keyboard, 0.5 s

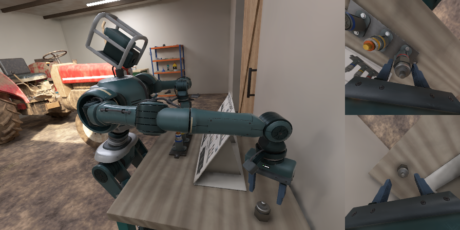R 232 401 369, 1 100 0, -72 1 69, 62. L 38 392 929, 0 100 -1, -16 1 99, 50. Base. Camera 495, -3 35 93, 100 9 0

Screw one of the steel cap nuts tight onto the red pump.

L> q23 x18
